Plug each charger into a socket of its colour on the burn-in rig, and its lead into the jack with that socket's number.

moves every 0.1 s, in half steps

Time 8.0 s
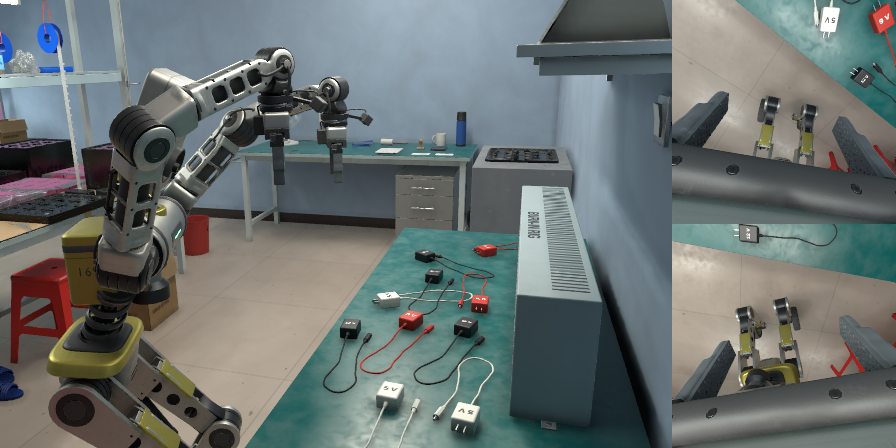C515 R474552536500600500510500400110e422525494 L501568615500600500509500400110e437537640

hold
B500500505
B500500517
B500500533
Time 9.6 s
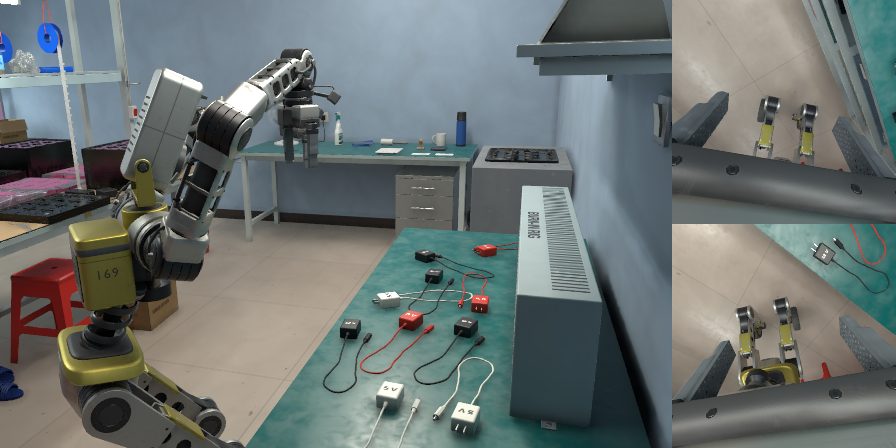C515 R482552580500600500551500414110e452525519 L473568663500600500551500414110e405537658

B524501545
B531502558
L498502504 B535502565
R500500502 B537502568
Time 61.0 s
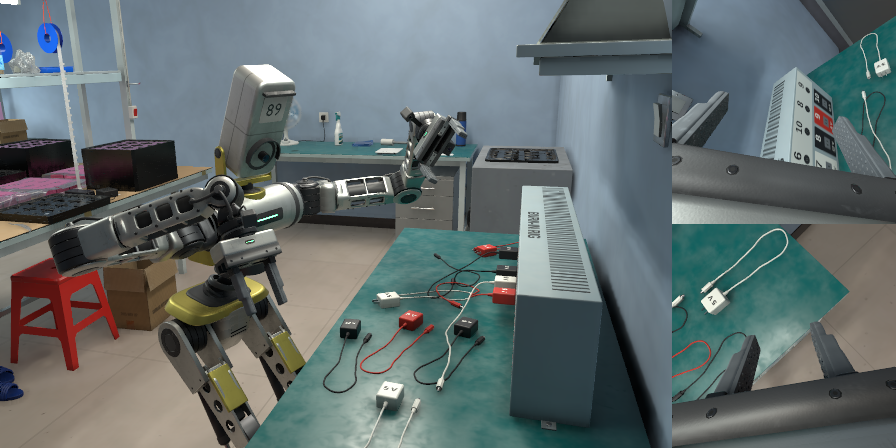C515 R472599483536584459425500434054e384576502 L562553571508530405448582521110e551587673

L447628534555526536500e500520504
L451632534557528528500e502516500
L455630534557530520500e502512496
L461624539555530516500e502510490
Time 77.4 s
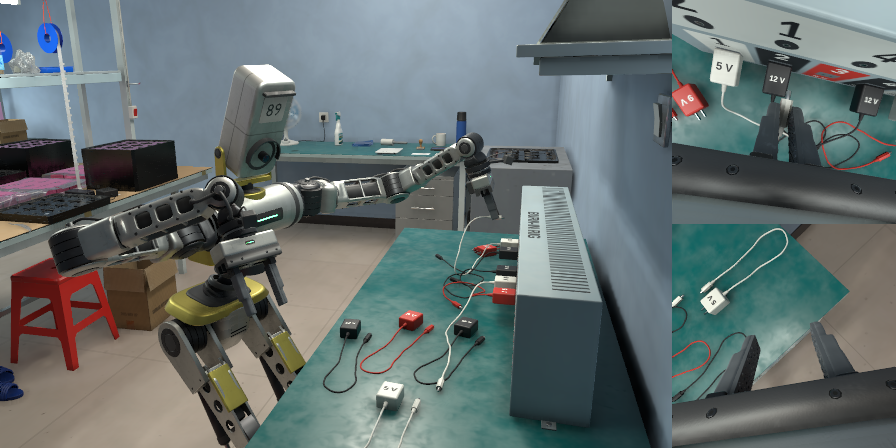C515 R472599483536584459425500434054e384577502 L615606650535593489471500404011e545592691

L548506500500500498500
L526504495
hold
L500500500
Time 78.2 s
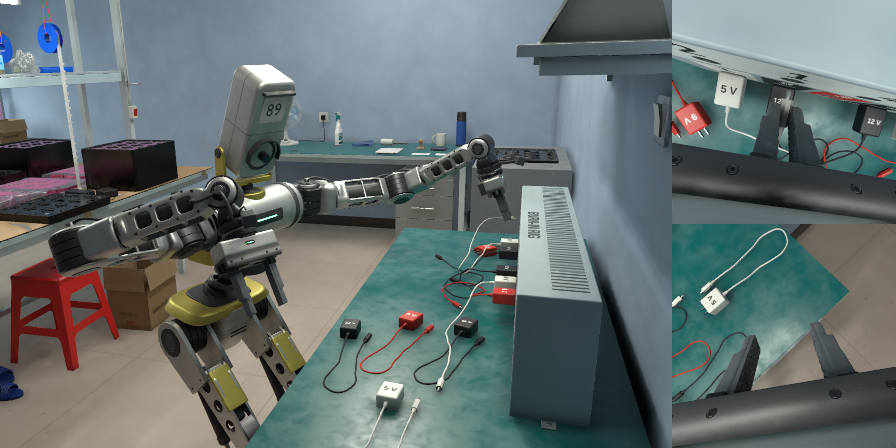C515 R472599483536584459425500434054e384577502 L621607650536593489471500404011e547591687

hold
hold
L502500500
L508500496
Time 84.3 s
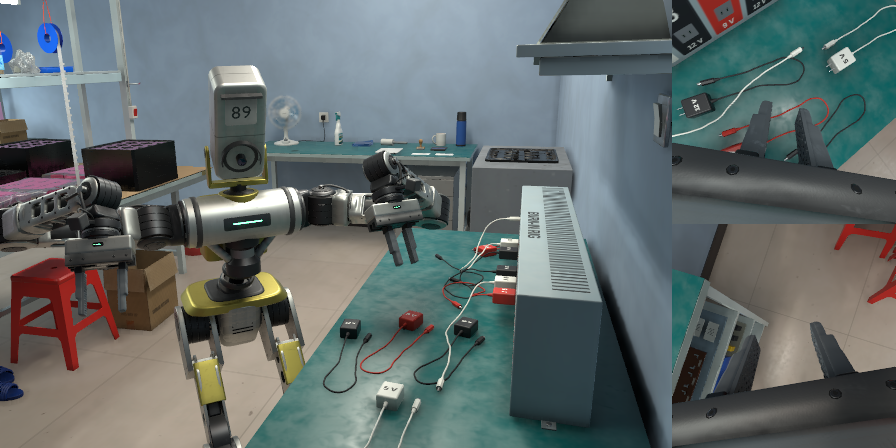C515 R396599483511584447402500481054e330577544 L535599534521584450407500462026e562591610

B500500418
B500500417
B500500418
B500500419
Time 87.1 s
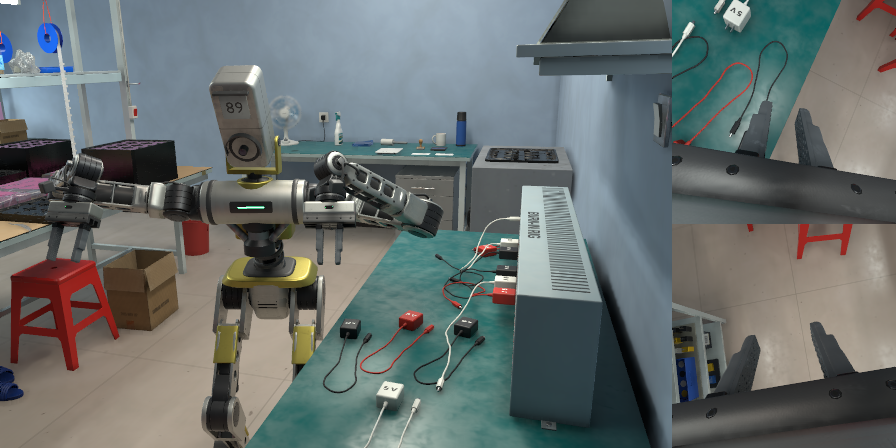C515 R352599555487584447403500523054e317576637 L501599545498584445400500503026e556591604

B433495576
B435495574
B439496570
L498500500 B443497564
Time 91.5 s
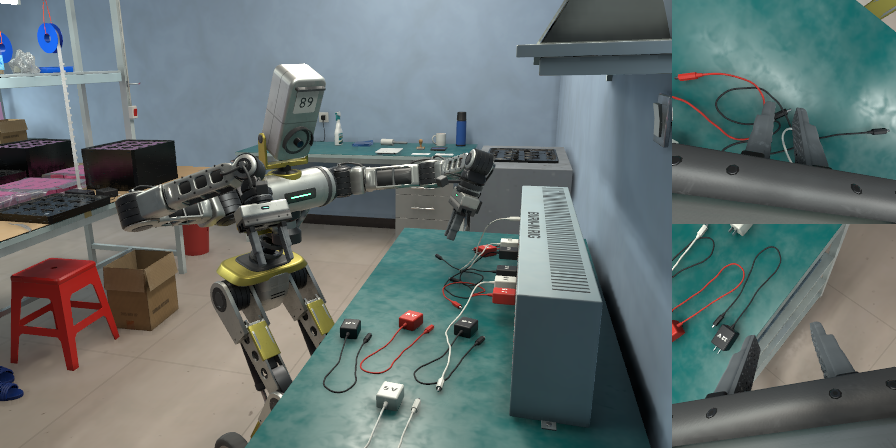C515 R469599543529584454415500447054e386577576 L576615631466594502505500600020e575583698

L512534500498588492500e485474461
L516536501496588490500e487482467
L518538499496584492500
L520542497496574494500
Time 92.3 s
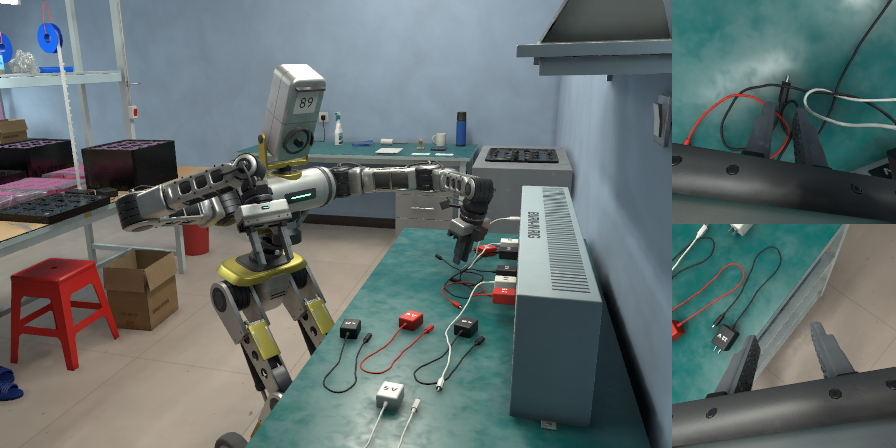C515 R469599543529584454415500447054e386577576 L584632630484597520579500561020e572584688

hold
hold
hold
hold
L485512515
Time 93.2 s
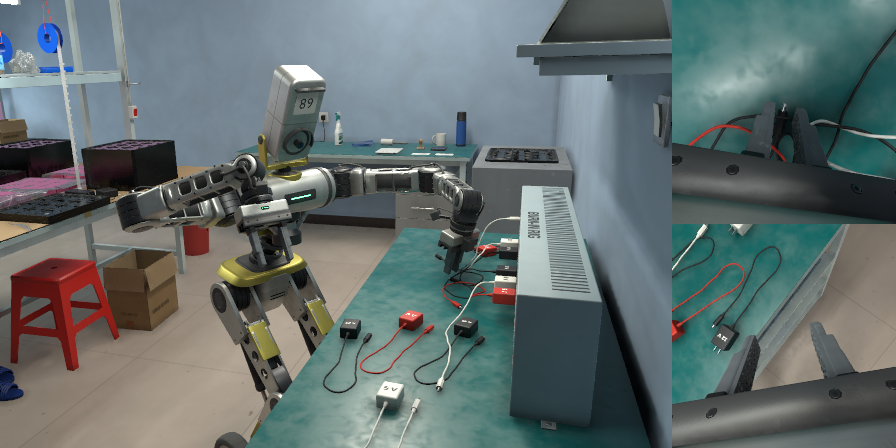C515 R469599543529584454415500447054e386578576 L579641636484597520579500562020e575587696

L490540512e506524512
L496526506e504512506
L498514502
L504504494
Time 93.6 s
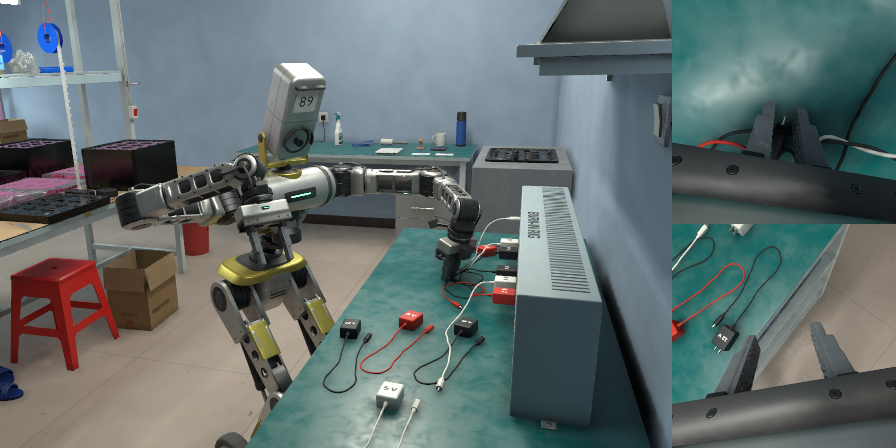C515 R469599543529584454415500447054e385576576 L578647638484597520579500562020e576590698

L510500488
L513500484
L513500484
L513500484
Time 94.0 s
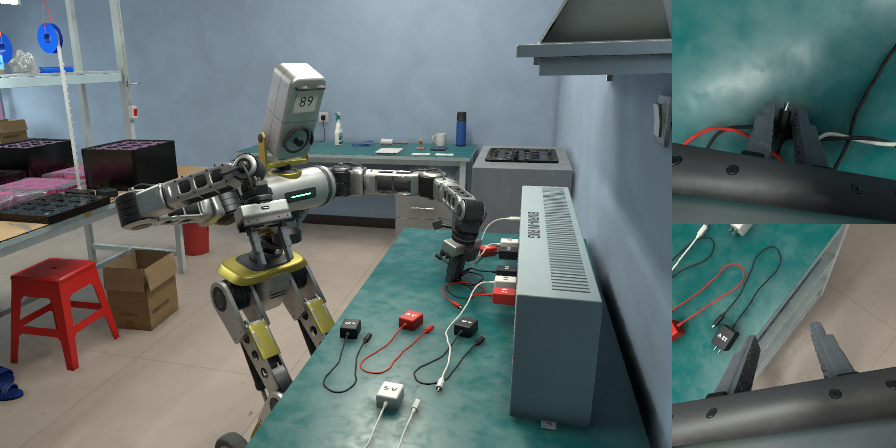C515 R469599543529584454415500447054e385576576 L580647635484597520579500562020e575591695

L511500484500500498480
L506500490
hold
hold
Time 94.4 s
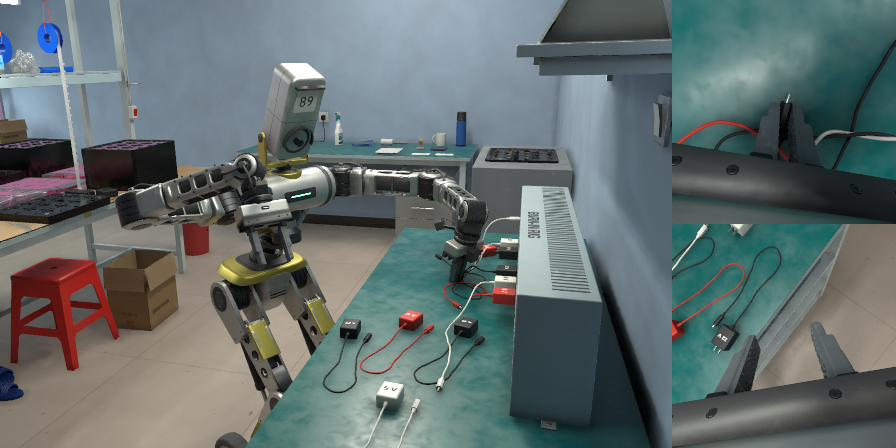C515 R469599543529584454415500447054e385576576 L581647633484597520579500562011e574591692

hold
hold
L496490508
L489482516
L485480517
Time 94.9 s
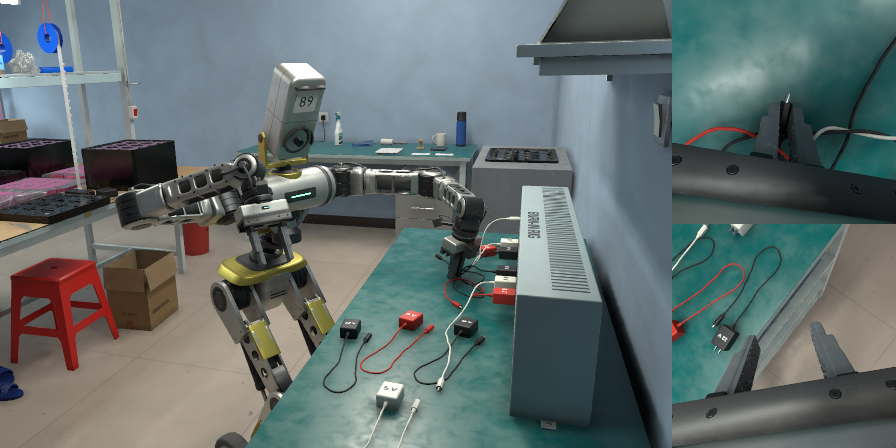C515 R469599543529584454415500447054e385576576 L580645635485597520579500562011e575590694

L485482517
L485482517
L487476518
L496456512500494502500
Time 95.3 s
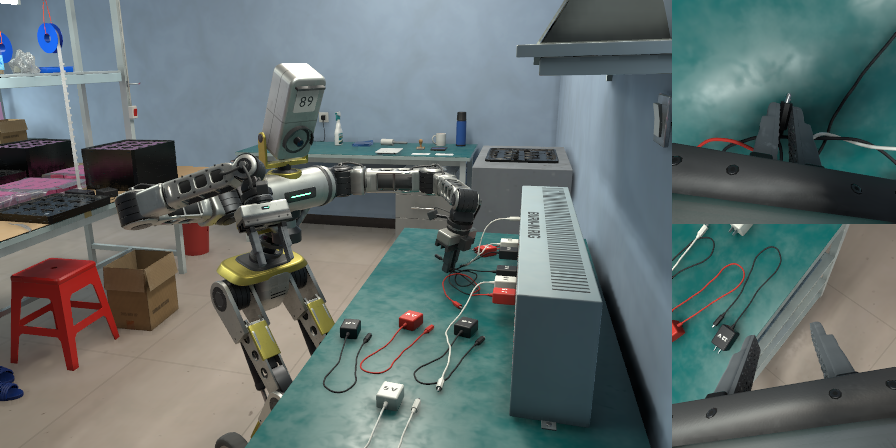C515 R469599543529584454415500447054e385576576 L577640639484597520578500562011e576588699

L508436504500484502500e500470504
L514428509500456500500e499462516
L515432515500428500500
L517440519500416500500
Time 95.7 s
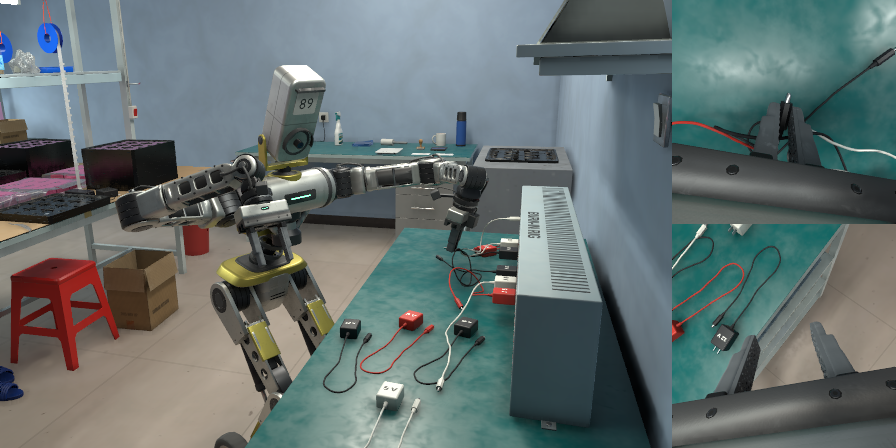C515 R469599543529584454415500447054e386577576 L580625641478597512548500588011e576582703

L517450519500414500500
L515458521500414500500
L517462521500414500500e502486552
L517466523500414502500e500484554
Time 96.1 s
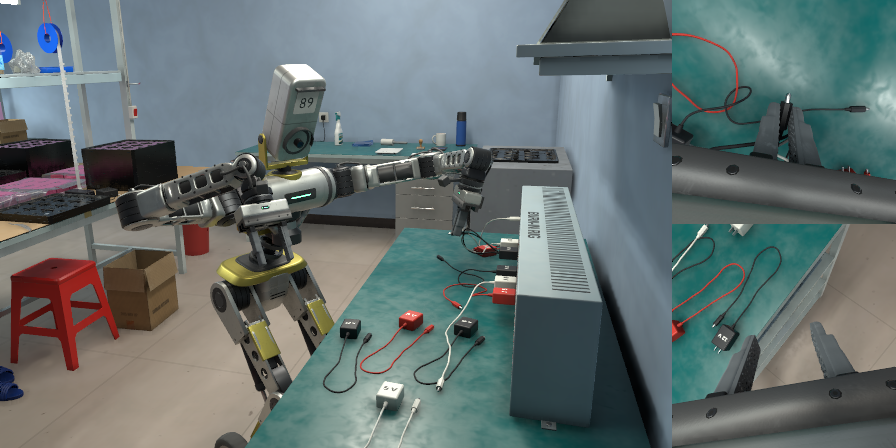C515 R469599543529584454415500447054e386577576 L584615646475597496485501599011e577579714

L519468523500414502500e498488554
L521472523500414500500e496494552
L521472523502414500500e494494548
L523474525502414500500e492494548
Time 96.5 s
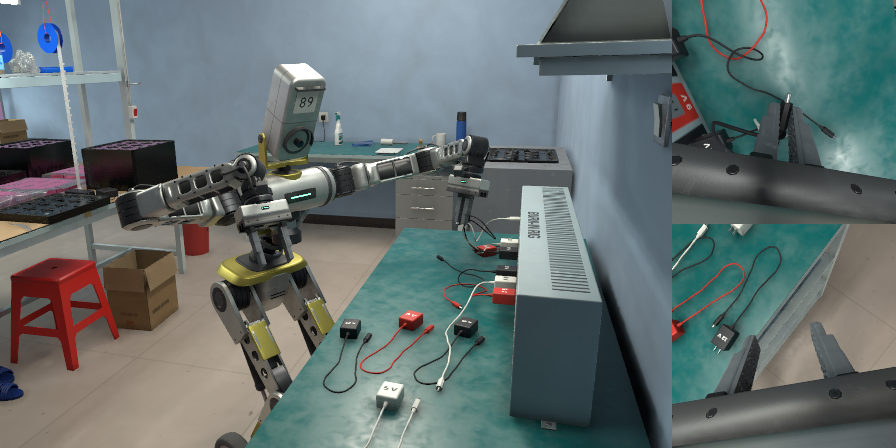C515 R469599543529584454415500447054e385577576 L588610650481597483434500575011e576577725

L525476527500414500500e490492548
L527480529500414500500
L527480529500414500500
L529480529500412500500
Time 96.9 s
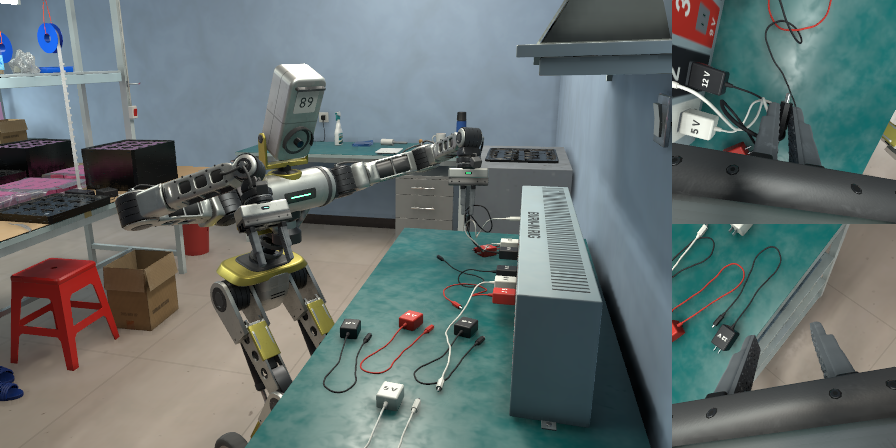C515 R469599543529584454415500447054e385577576 L594605657498597474401501512011e574576734

L533484533500412500500
L537486535500414500500
L539490535500414502500
L543494534500414502500e496492508
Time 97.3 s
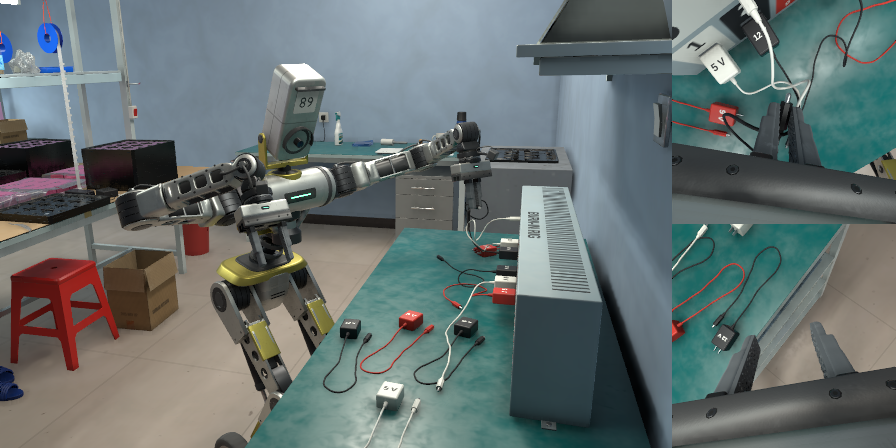C515 R469599543529584454415500447054e385577576 L602602665513597478414500449011e573576739

L549498534500414500500e496490506
L557504530500414500500
L565512524500418500500
L570520513502438500500
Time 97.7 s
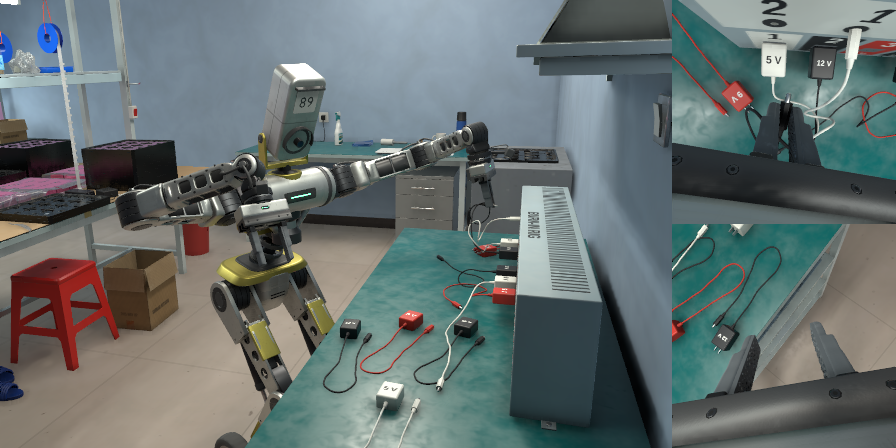C515 R469599543529584454415500447054e385577576 L616603670523597490460500408011e573575738

L570522503502462498500
L558518494500484498500
L544516492
L524508493
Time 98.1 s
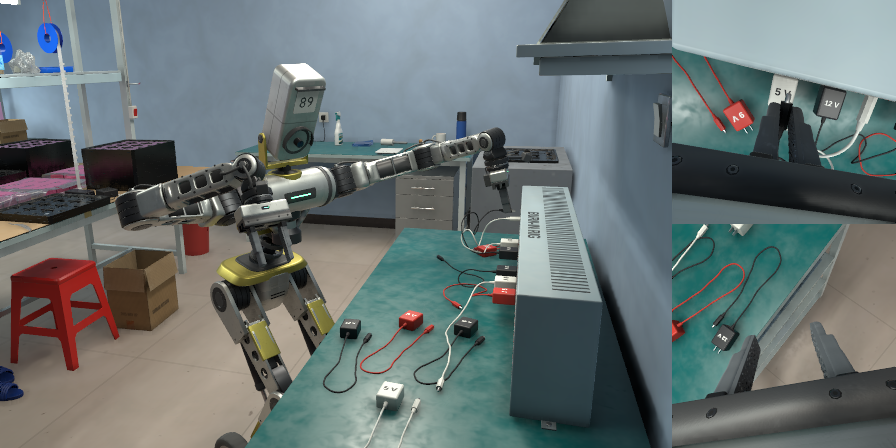C515 R469599543529584454415500447054e385577576 L627607669524597493471500404011e574575731

hold
hold
hold
L500500500
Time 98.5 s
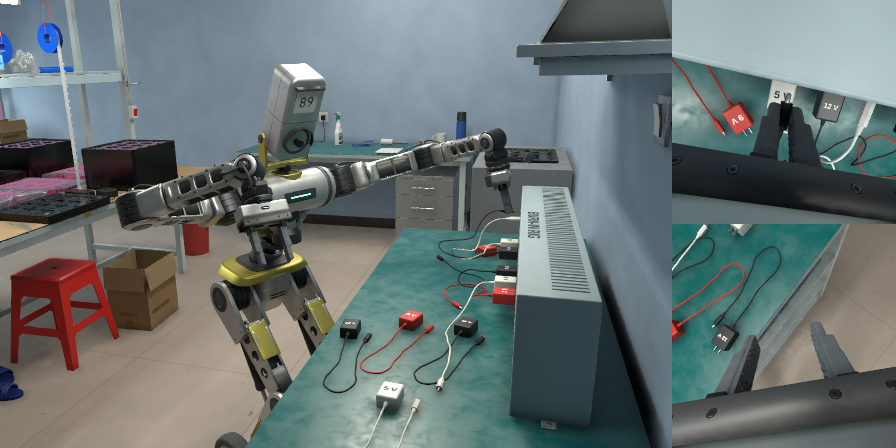C515 R469599543529584454415500447054e385577576 L627607669525597493470500405011e575575730

hold
hold
hold
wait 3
L506500498500498500500
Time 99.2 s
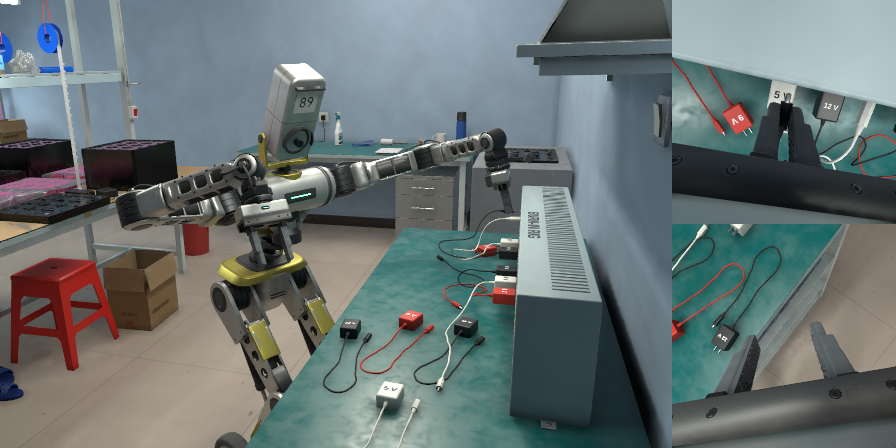C515 R469599543529584454415500447054e385577576 L627607669525597493470500405011e575575730

L512502494
L516502495
L516500497
L514500497
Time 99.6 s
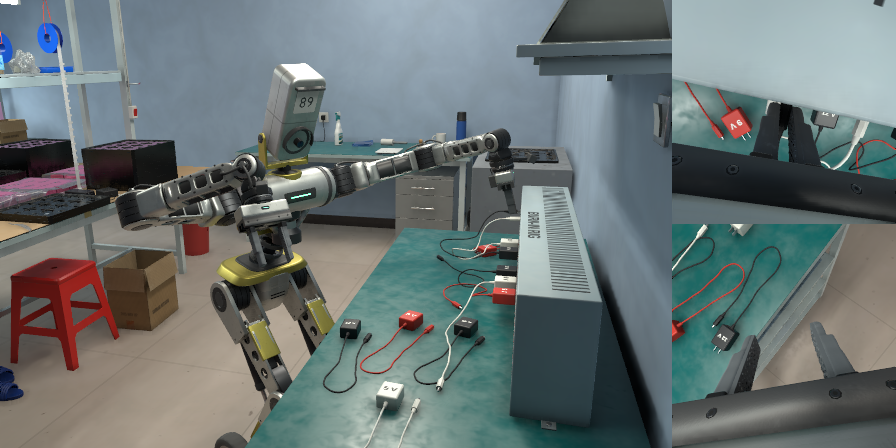C515 R469599543529584454415500447054e385577576 L630608668524597493471500404011e575574727

L516500495
L518500495
L520500495
L522500493
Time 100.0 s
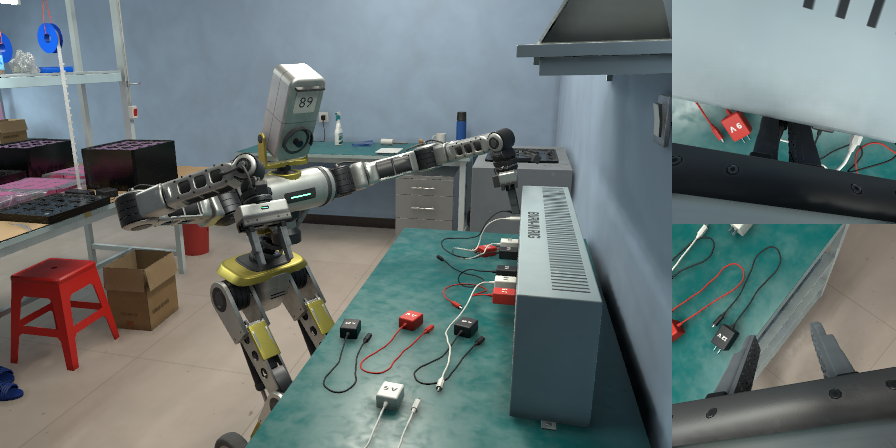C515 R469599543529584454415500447054e385577576 L632608668523597493471500404011e575574724

L524500493
hold
L522500495
L508502498e497494516
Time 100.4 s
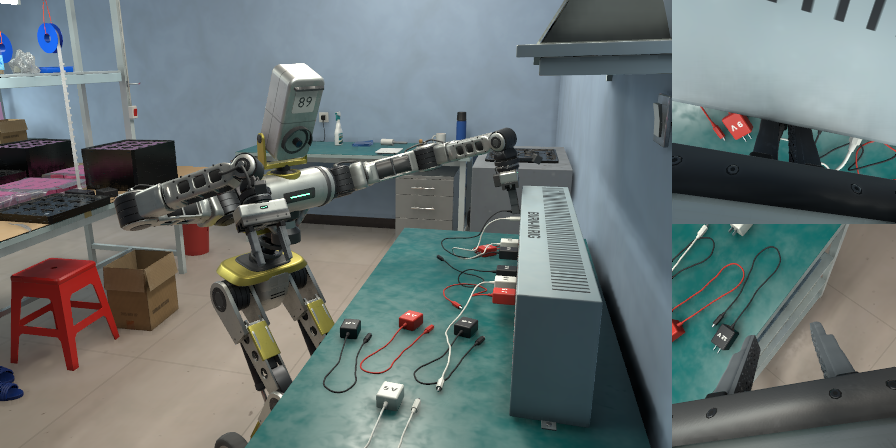C515 R469599543529584454415500447054e385577576 L632608668521597494471501404011e575574723

L496502502
L492500502
hold
L494500502
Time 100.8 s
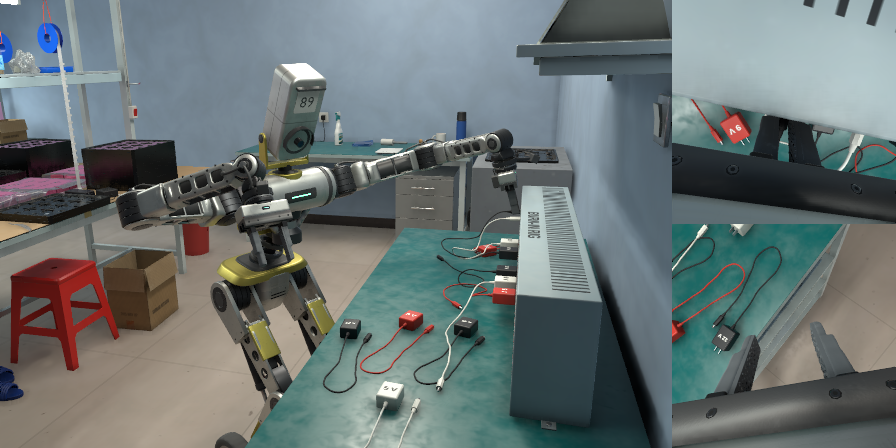C515 R469599543529584454415500447054e386577576 L632608668526596492471500404011e575574727

hold
L494500502500500502510
L494500502500500502509
hold
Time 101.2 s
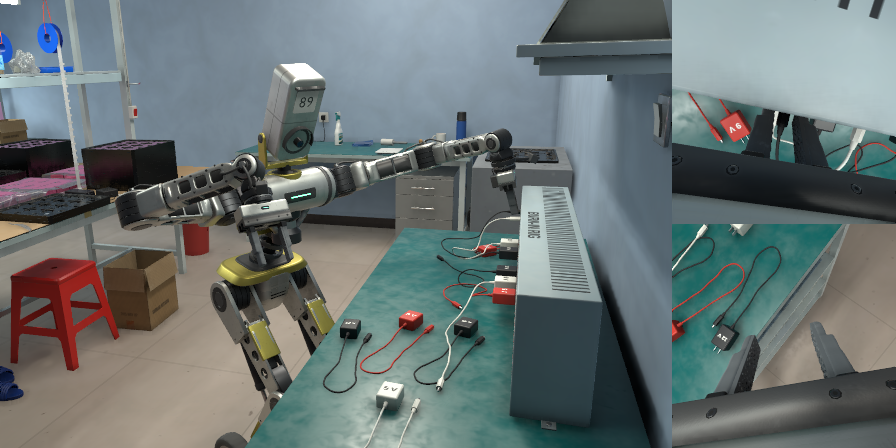C515 R469599543529584454415500447054e385577576 L631608668525596492471500404020e575574727

hold
L498496502
L492476504500504500500
L488454508500512500500
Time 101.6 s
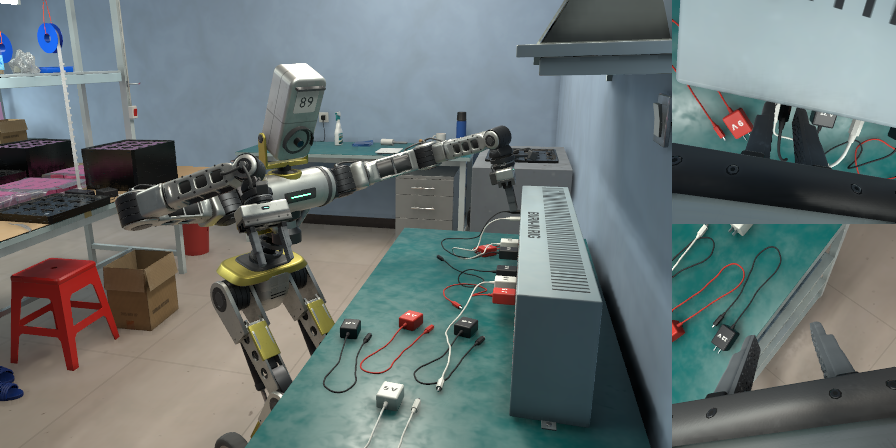C515 R469599543529584454415500447054e385577576 L630604668525597492469500405020e575573727

L479442517500538498500
L475446529498566496538
L474468541496580496500
L478494547496584496500
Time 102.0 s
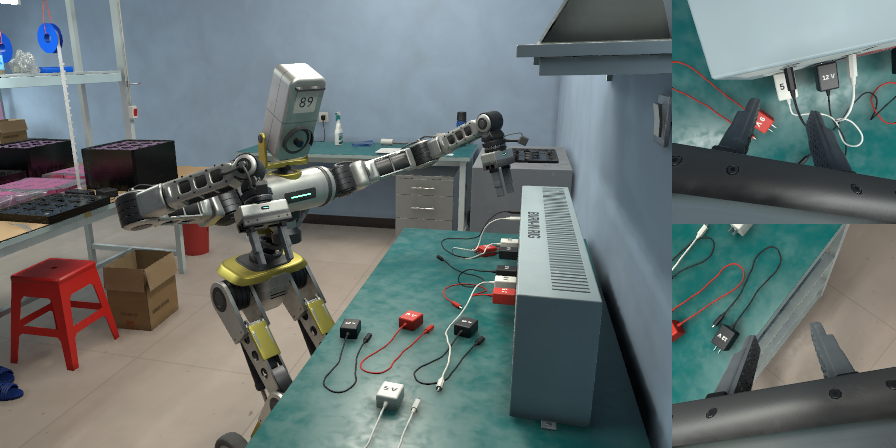C515 R469599543529584454415500447054e385577576 L625595676520596478428500431058e573573736

L482516543496586496500
L483526539496586498500e486522546
L485532537494586500500
L487534534494586500500
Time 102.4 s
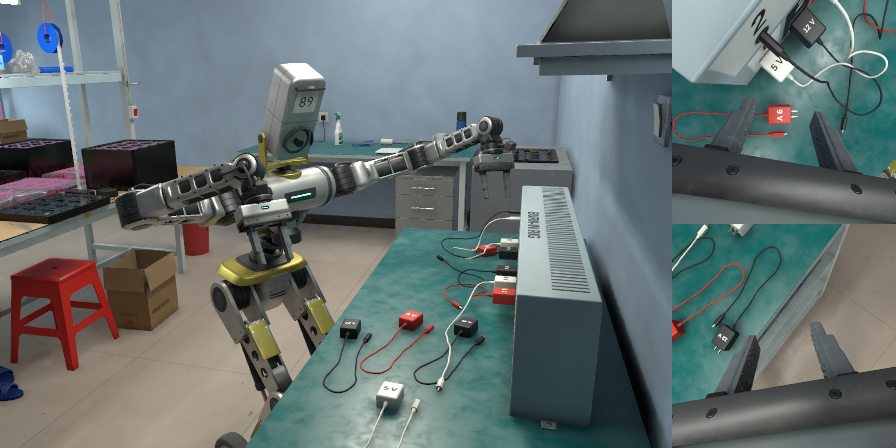C515 R469599543529584454415500447054e385576576 L621601684503594466401499489058e570578746

L489540532494586500500
L491540530494586500500
L493546530494586502500
L495550526496586502500
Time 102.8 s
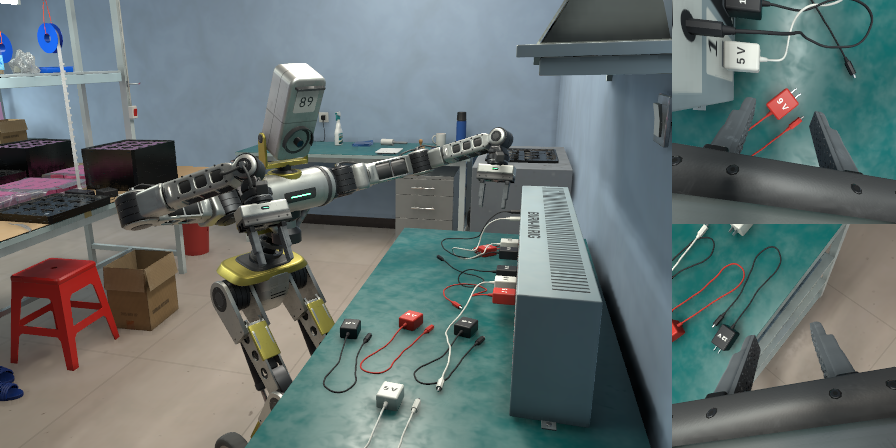C515 R469599543529584454415500447054e385576576 L620610691480592467414499551058e571582745

L499556524496584502500e513502462
L503562520496582504500
L512566512496566504500
L516568505498548502500
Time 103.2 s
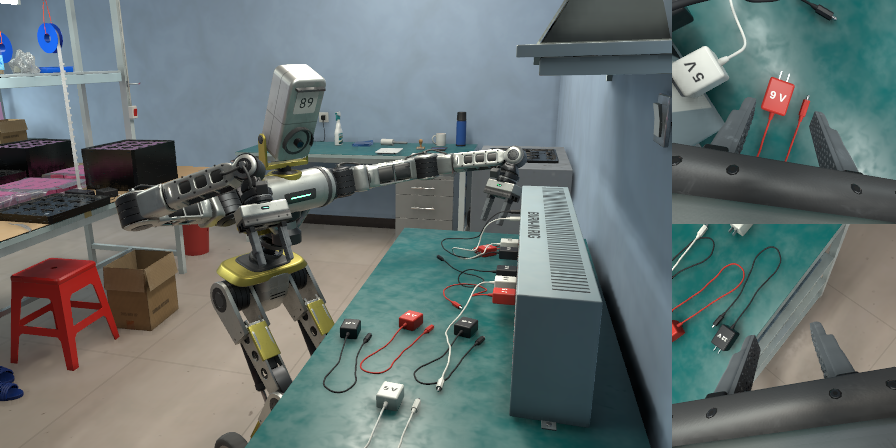C515 R469599543529584454415500447054e386577576 L621622694464591478449500586058e575583734

L518558499500526500500
L516542495
L510522496
L504508498
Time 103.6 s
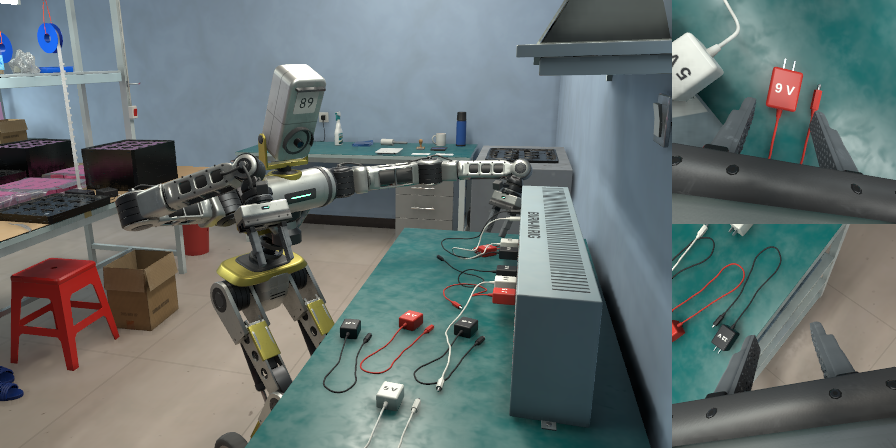C515 R469599543529584454415500447054e386577576 L624632694461590483459500591058e577586727

hold
hold
L492516496
L484534491
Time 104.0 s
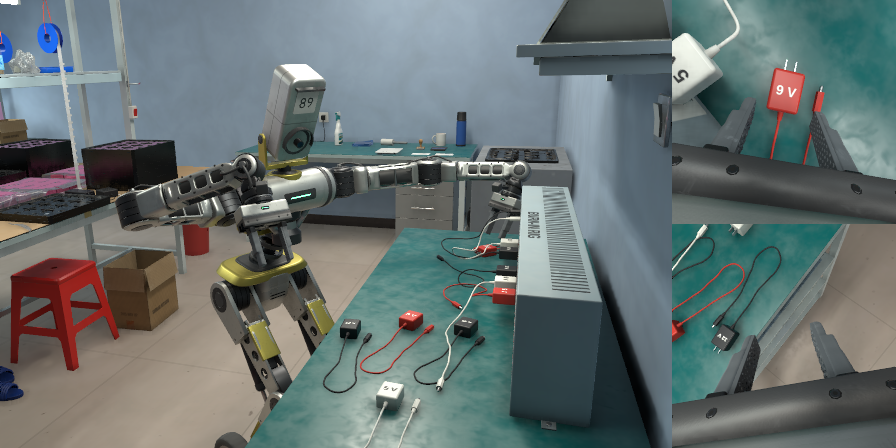C515 R469599543529584454415500447054e386577576 L623633693461591483459500591058e577587728

L480544491
L482544491
L484538491
L486530493
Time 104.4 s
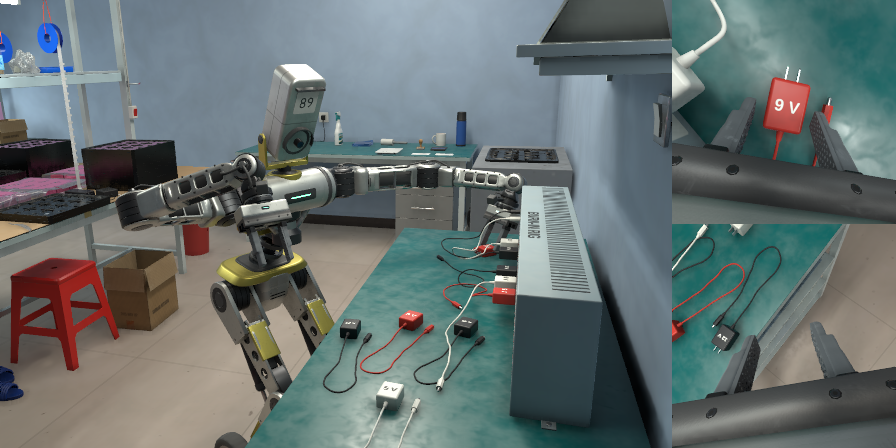C515 R469599543529584454415500447054e386577576 L619642691461591483459500591058e576591733

L490520496
L496510500500500500460
L500504500500500500460
L500500500500500500460
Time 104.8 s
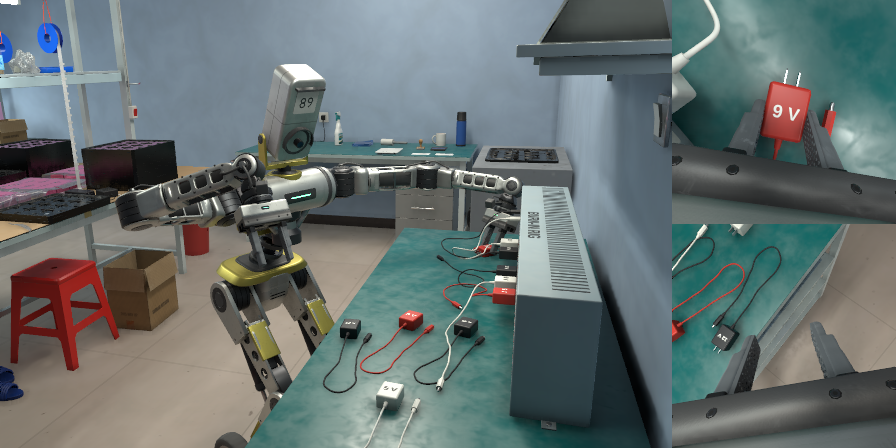C515 R469599543529584454415500447054e386577576 L618645691461591483459500591039e576592734

L500500500500500500490
L500500500500500500490
L500500500500500500490
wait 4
Re500498500 L492478506e495484516
L482454511
L465432519
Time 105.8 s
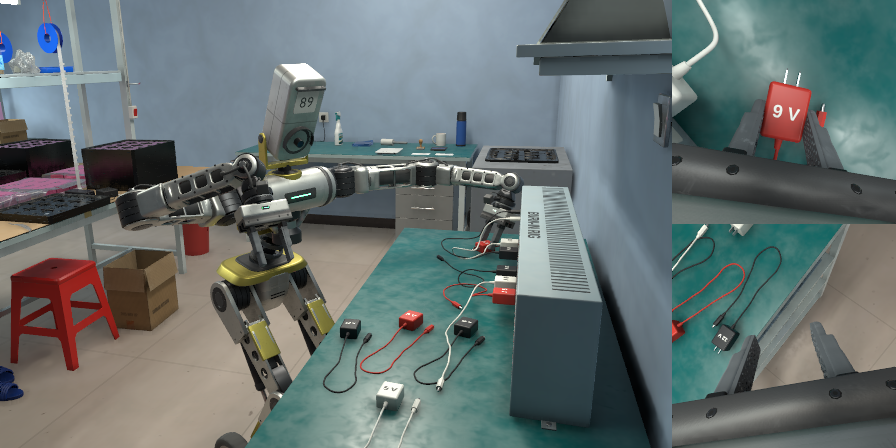C515 R469599543529584454415500447054e386577576 L616640692462591483459500591039e575589737

L449422522
L439416524498496500500
L431418519500488502500
L427420515500476502500
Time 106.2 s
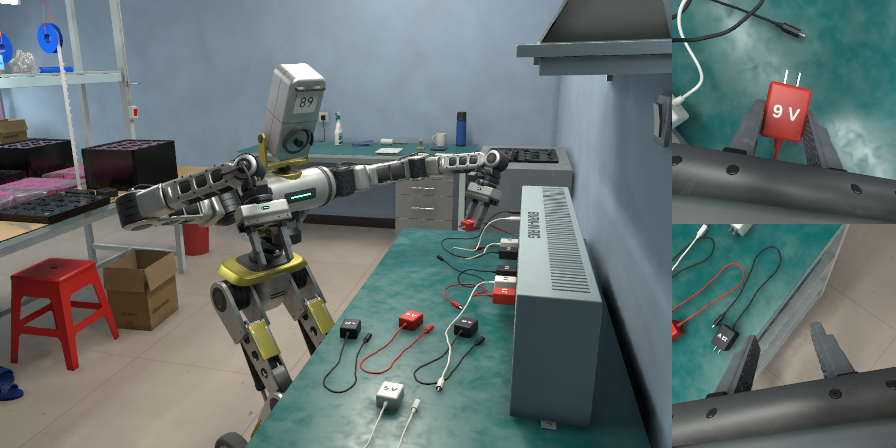C515 R469599543529584454415500447054e385577576 L603623697463591481455500589039e569587751

L426422509500466502500
L424422505500458502500
L424424501500452502500
L422426497498448502500
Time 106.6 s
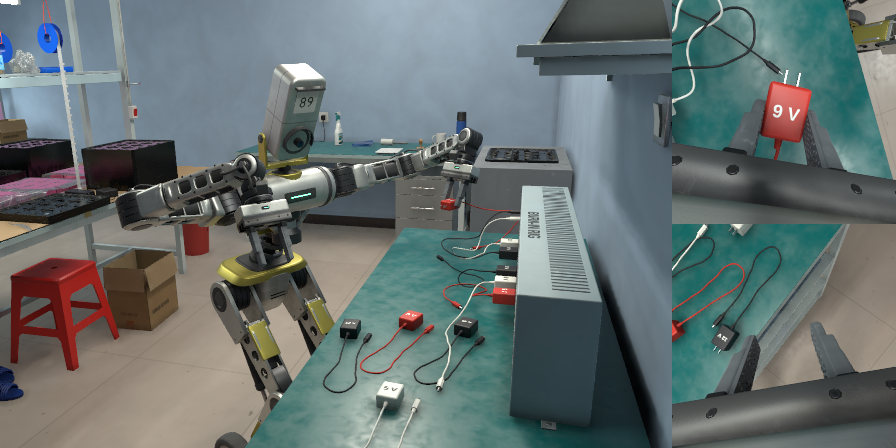C515 R469599543529584454415500447054e385577576 L587606698471591471430500572039e561588763

L422426493498446502500
L422426489500442502500
L425426485500440502500
L425426481500442502500
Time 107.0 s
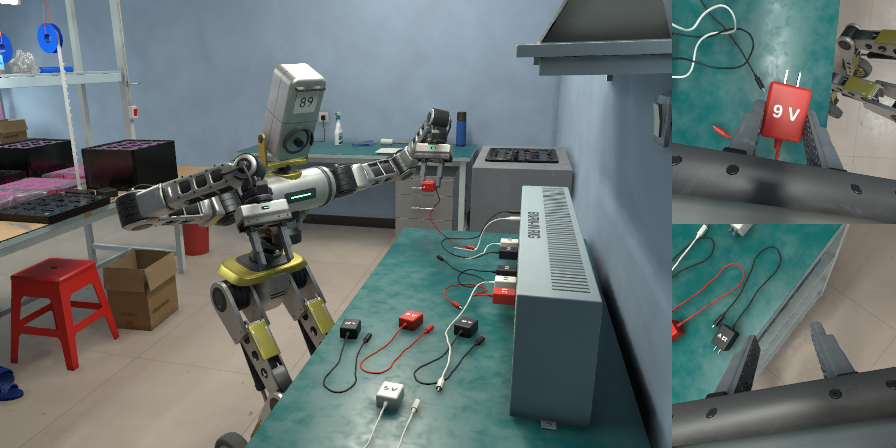C515 R469599543529584454415500447054e386577576 L570591696486591461407501536039e557589767

L423428475498444502500
L423430471498446502500
L425430467500448502500e532440449
L428432457500452502500
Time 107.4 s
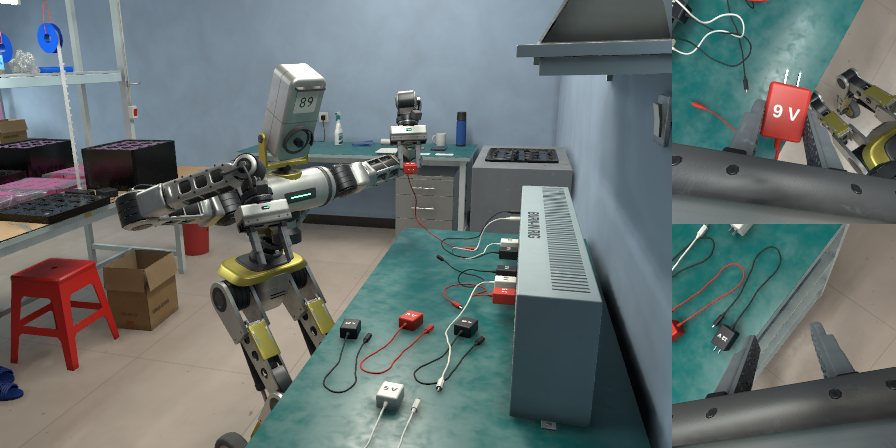C515 R469599543529584454415500447054e386577576 L556577692501591458400501501039e563580759

L432438451500458502500
L446450446500468502500
L462464443498476502500
L482490435498482502500
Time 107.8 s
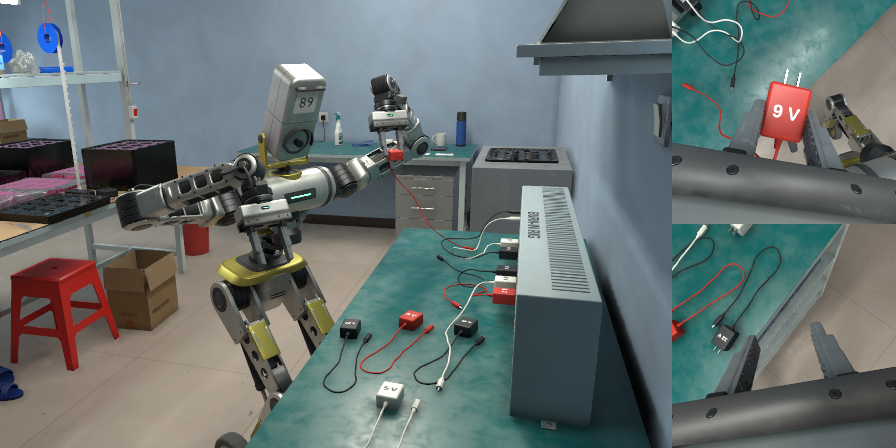C515 R469599543529584454415500447054e386577576 L542565679513591460405501470039e566563744

L503516428498482502500
L525538425500478500500
L543550428500474500500
L555558434498470500500
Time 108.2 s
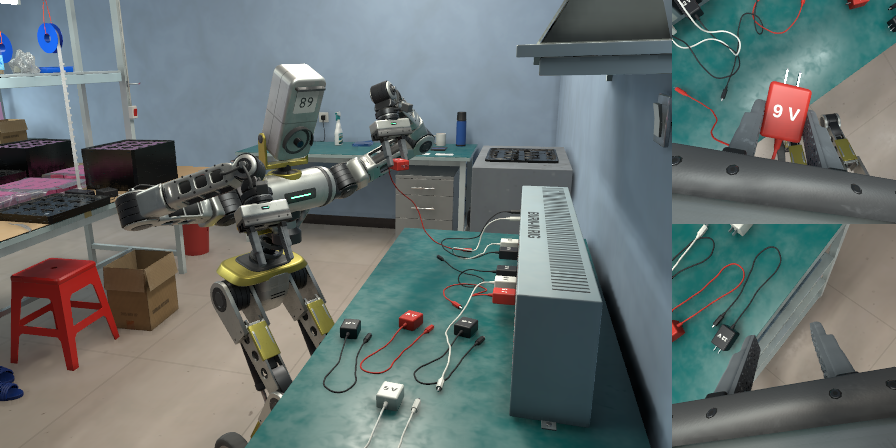C515 R469599543529584454415500447054e386577576 L546571663519591463411500455039e569561735

L560564440498466500500e511512476
L564566444500464500500e511512476
L568566451500462498500e511514472
L570566455500460498500e511514470
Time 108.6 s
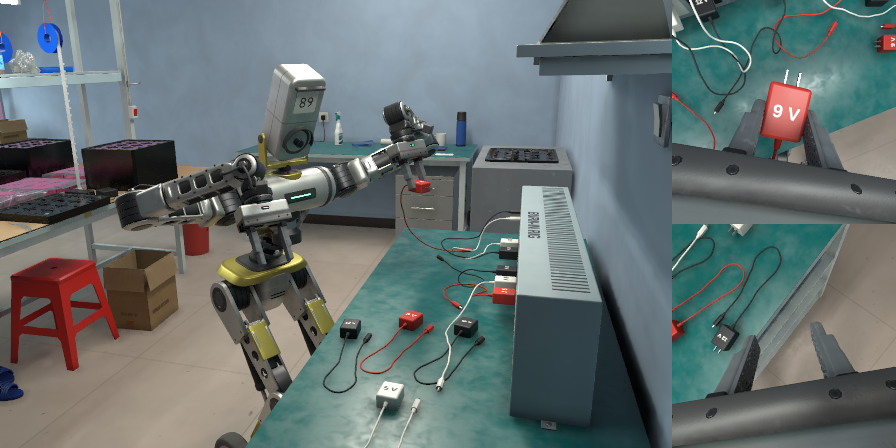C515 R469599543529584454415500447054e385577576 L558584652527591468424500436039e571563729

L572566459498460500500
L573568463498462500500
L573570465500462500500
L573570467500464500500
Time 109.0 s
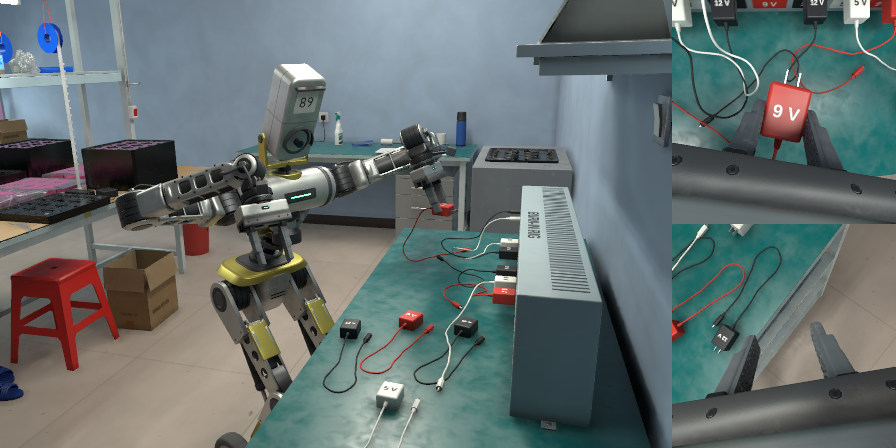C515 R469599543529584454415500447054e385577576 L575600642536591478449500414039e574568722

L575570471500468498500
L577570475500472498500
L577570477500476500500e507524476
L577570479498486500500e505522478
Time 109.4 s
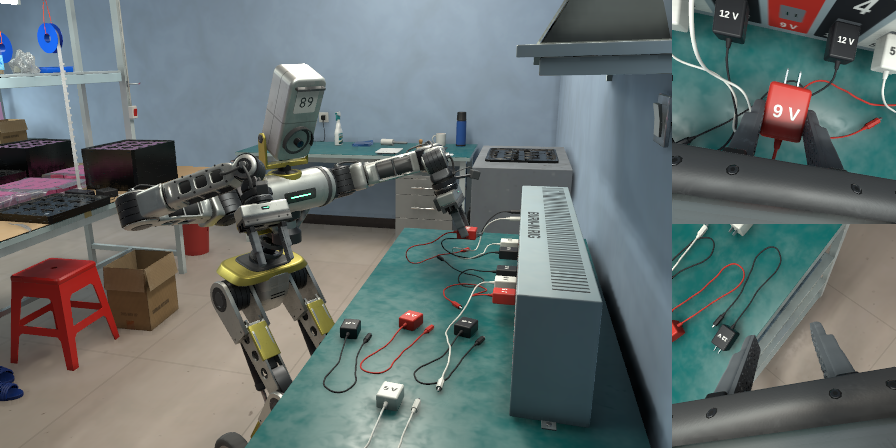C515 R469599543529584454415500447054e385577576 L589614637539591486466500406039e576573715

L575568483
L569560487500498498500
L560552488
L548540492500500500500
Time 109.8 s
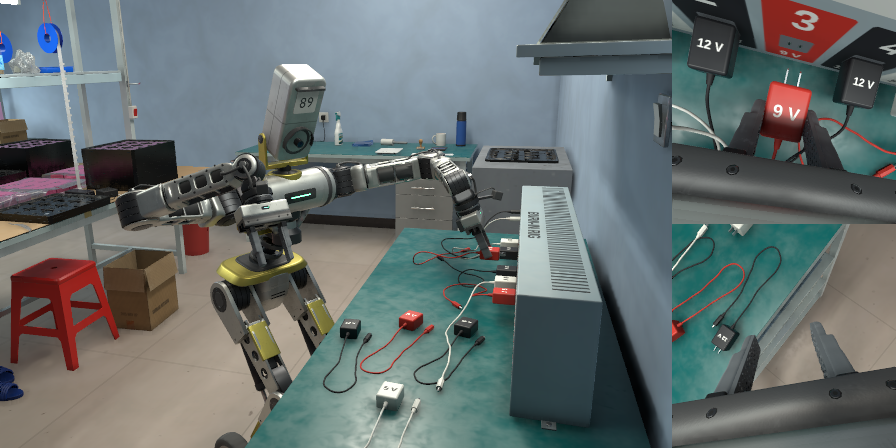C515 R469599543529584454415500447054e386577576 L606629632540591488471500404039e577579711

L534530495
L518516497
hold
hold
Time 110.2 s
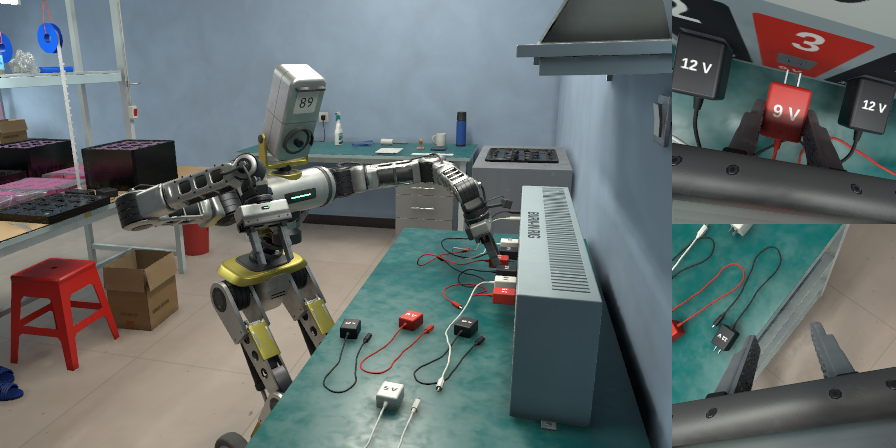C515 R469599543529584454415500447054e386577576 L611633631540591488471500404039e577581709

hold
hold
L506500498
L512500496
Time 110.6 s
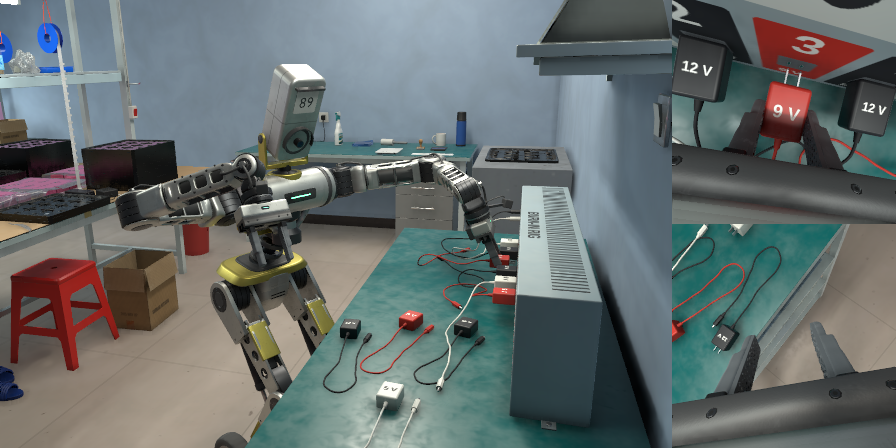C515 R469599543529584454415500447054e386577576 L611633631540591488471500404039e577581709

L514500495
L516500495
L516500495
L518498495
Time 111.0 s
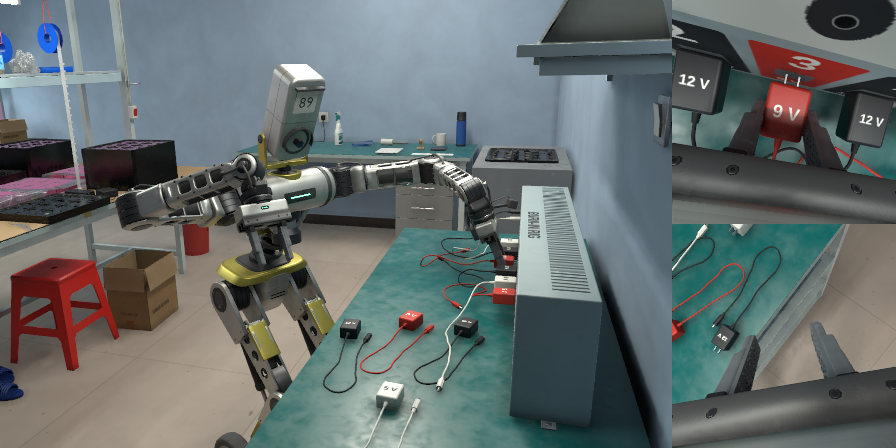C515 R469599543529584454415500447054e386577576 L614633630540591488471500404039e577582707

L524498493
L526500493
L532500491
L536500489
